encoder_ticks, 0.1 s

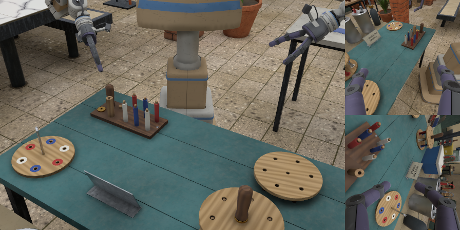R joints -9 57 22 140 -67 -20 103, 379 -311 241, 69 38 -61, 64 8 77, 45, tips 0 -31 146, 0 31 146. L joints 78 58 -58 77 -83 39 117, 432 278 319, 8 -82 -56, -100 -6 -5, 126, tips 0 75 146, 0 -74 147. Torso joints 570. Base. Camera 1457 -38 776, -82 -2 -57, -2 100 0
1941,2698,2297,3642,1288,1816,3216,45,0,-31,146,0,31,146,2930,2711,1383,2924,1107,2493,3385,126,0,75,146,0,-74,147,570,0,0,2048

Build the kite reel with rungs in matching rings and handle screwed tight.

1892,2625,2278,3626,1315,1762,3400,46,0,-31,146,0,31,146,2930,2711,1383,2924,1107,2493,3385,126,0,75,146,0,-74,147,570,0,0,2048
